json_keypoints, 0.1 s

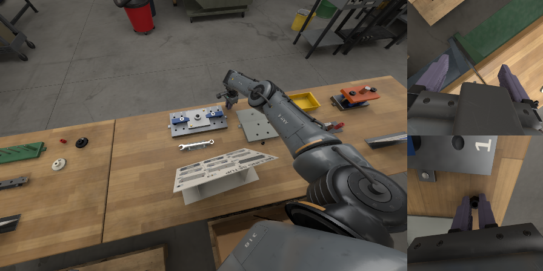R 555 -582 16, 0 0 -100, 97 -25 0, 16. L 314 474 120, 27 22 -94, 91 28 32, 94. Base. Head -41 63. Camera 207 -42 778, 34 -30 -89, -66 -75 0
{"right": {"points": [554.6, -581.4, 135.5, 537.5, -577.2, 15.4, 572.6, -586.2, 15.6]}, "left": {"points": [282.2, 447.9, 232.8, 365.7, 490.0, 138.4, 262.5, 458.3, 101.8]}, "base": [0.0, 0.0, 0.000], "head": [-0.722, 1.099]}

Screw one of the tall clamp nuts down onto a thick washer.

{"right": {"points": [554.6, -581.4, 147.5, 540.3, -577.9, 27.4, 569.8, -585.5, 27.6]}, "base": [0.1, 0.2, 0.000], "head": [-0.720, 1.100]}
